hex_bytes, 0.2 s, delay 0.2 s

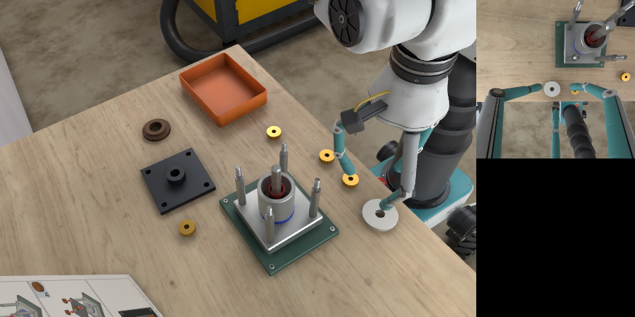R 162 486 330, 0 100 0, -2 0 100, 66, tips 0 -39 199, 34 20 199, -34 20 199. Camera 594, -6 79 61, 100 8 0

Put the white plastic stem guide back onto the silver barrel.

7E77FB8A18008008009EF800800800800800800800800800
